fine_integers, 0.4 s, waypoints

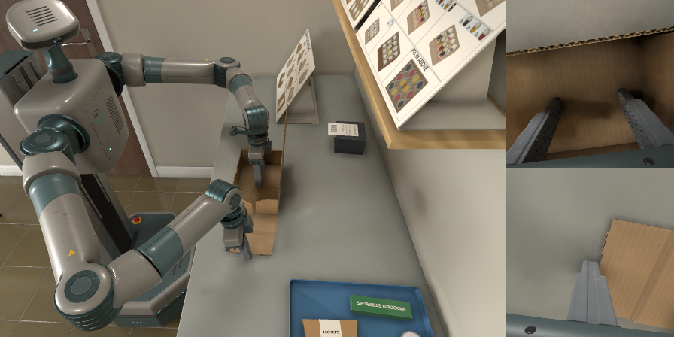R 577 -355 14, 16 -2 -99, 4 100 -2, 0. L 616 -28 15, 2 0 -100, 12 99 0, 79. Base. Camera 644 -860 845, -5 72 -69, 100 2 -5
57723,-35474,1386,543,29764,-287,0,61608,-2809,1485,1890,31177,-1,7850,0,0,0

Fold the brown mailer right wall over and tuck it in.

57572,-35051,1560,2642,28979,231,20,61528,-2768,200,1891,31189,16,7887,6,10,0
